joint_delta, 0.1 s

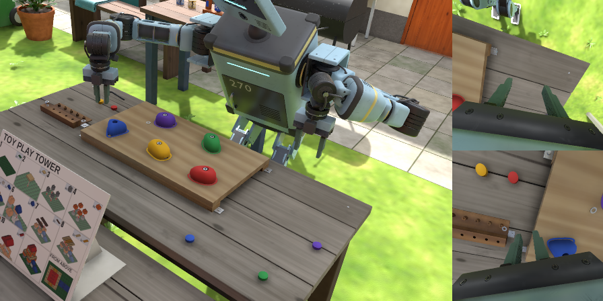R joints 124 72 -84 106 93 -97 12, 475 -416 906, -1 0 -100, -37 93 1, 22. L joints 117 74 -66 129 102 -106 57, 380 336 955, 0 0 -100, 0 100 0, 62. Torso joints 336. Base. Camera 1549 665 1684, -75 -39 -54, -51 85 9

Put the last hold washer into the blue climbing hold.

R469497497400472530366500 L500500500500500499500500 B500500500
